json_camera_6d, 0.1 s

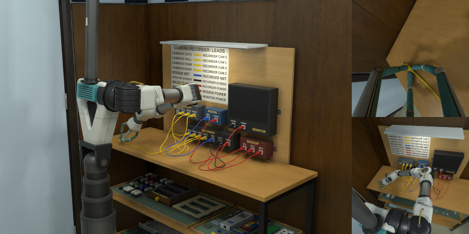R -308 134 2544, -50 58 65, 51 80 -32, 13, tips 0 -14 200, 11 5 199, -11 5 199. Base. Camera 717, -1 -97 -23
{"arm": {"position": [-0.308, 0.134, 2.544], "rotation": [0.704, -0.168, 0.690, 0.508, 0.799, -0.323], "gripper": 0.013, "thumb": [0.000, -0.014, 0.200], "index": [0.011, 0.005, 0.199], "middle": [-0.011, 0.005, 0.199]}, "base": [0.000, 0.000, 0.000]}

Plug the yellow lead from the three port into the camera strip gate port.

{"arm": {"position": [-0.308, 0.136, 2.545], "rotation": [0.704, -0.170, 0.690, 0.509, 0.798, -0.323], "gripper": 0.011, "thumb": [0.000, -0.013, 0.199], "index": [0.005, 0.004, 0.198], "middle": [-0.006, 0.004, 0.198]}, "base": [0.000, 0.000, 0.000]}
